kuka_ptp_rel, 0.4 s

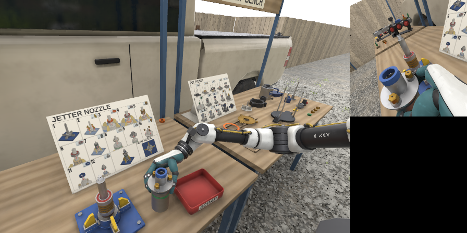R joints 3 50 99 102 -50 13, 479 -290 919, 3 87 -49, 100 -3 0, 50, tips 14 13 124, 23 78 125, 5 79 126, -10 42 56, -22 42 51. Torso joints 356. Base. Camera 436 79 1377, 2 -88 -47, -100 -5 5

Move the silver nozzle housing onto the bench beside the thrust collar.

PTP_REL {A1 1.02, A2 -5.22, A3 -6.44, A4 -0.82, A5 -2.29, A6 -6.91}
GRIP(35.7)
